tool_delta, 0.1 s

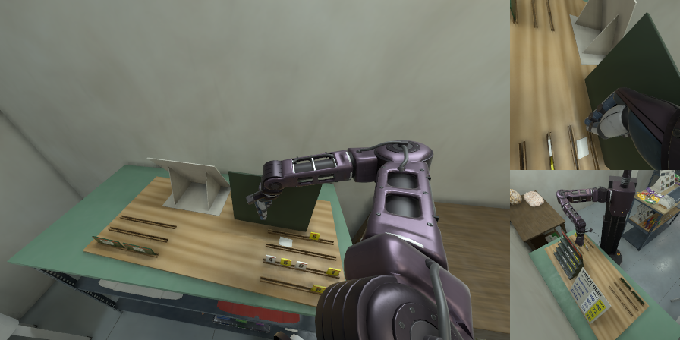R 28 487 354, 16 93 -32, -42 36 83, 0, tips 12 36 104, 19 40 105, 5 43 104, -8 34 54, -18 33 49. Base. Camera 683, 0 63 78, 100 0 0

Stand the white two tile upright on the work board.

R469506561487484496501t501510497i499497498m500495498r500500498l501500498 B500500500
